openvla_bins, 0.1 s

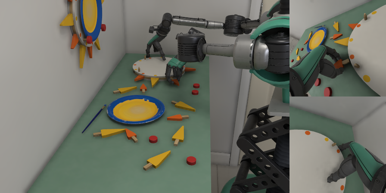R 61 -210 1640, 17 93 33, -70 -12 71, 96, tips 16 -12 123, 24 106 124, 7 106 125, -10 40 66, -21 39 60. L 140 -79 1408, 4 88 47, 85 -28 45, 24, tips 16 -27 124, 24 -67 125, 7 -66 125, -10 -43 56, -22 -42 51. Base. Camera 603, -3 -89 -46

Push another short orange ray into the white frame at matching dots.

128 128 128 128 128 128 255 128 128 128 128 128 128 128 128 128 128 128 128 128 128 128 128 128 128 128 128 128 25 128 128 128 128 128 128 128 128 128 128 128 128 128 128 128 128 128 128
